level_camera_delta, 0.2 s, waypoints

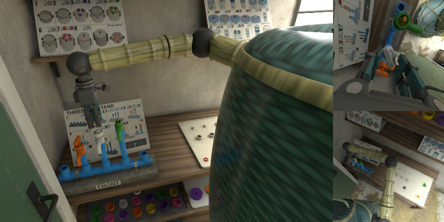R -309 390 646, 0 100 0, 27 -1 -96, 40. Base. Camera 722, -2 48 88, 100 4 0

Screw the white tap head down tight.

R500521500500435500500 B500500500
